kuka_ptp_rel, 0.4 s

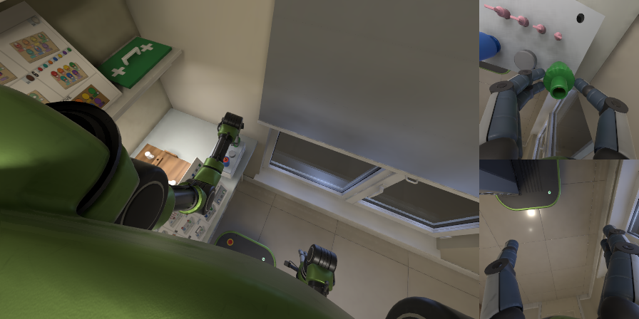R joints -1 -38 112 0 -108 1, 152 -220 70, 11 0 -99, 99 0 11, 126, tips 0 -75 146, 12 74 147, -12 74 147. L joints 6 12 82 -9 -55 -166, 604 289 150, 0 0 -100, 95 30 0, 44, tips 0 32 145, 12 -30 147, -12 -29 146. Torso joints 785. Base. Head 25 62. Camera 91 27 991, 42 20 -88, 42 -91 0

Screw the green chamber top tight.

R: PTP_REL {A1 0.13, A2 0.11, A3 -0.06, A4 -0.06, A5 -0.09, A6 -0.13}
L: PTP_REL {A1 -4.08, A2 3.11, A3 -4.45, A4 -21.77, A5 -11.47, A6 38.53}
L: GRIP(49.9)
L: SET_thumb({thumb_x 0.0, thumb_y 1.8, thumb_z 0.3})
L: SET_index({index_x 0.0, index_y -2.6, index_z 0.2})
L: SET_middle({middle_x 0.0, middle_y -2.8, middle_z 0.2})
